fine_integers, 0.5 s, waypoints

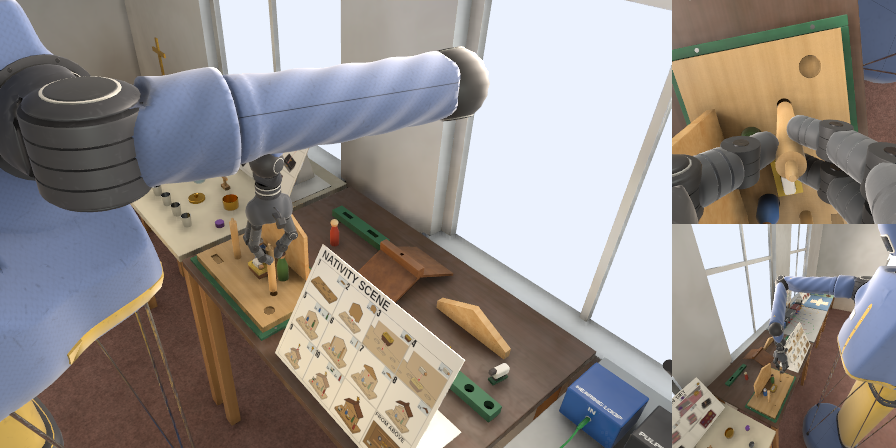R 538 -29 168, -2 3 -100, -88 48 3, 6, tips 0 -15 176, 15 11 178, -15 16 178. Base. Camera -199 -813 1048, 63 50 -60, 61 -79 -1
53792,-2912,16778,16040,-26997,-509,600,0,-1495,17632,1517,1142,17799,-1517,1568,17792,0,0,0

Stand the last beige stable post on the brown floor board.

53838,-2651,15604,16021,-26963,-358,0,0,-669,17314,1517,722,17678,-1517,745,17485,1,-2,-2
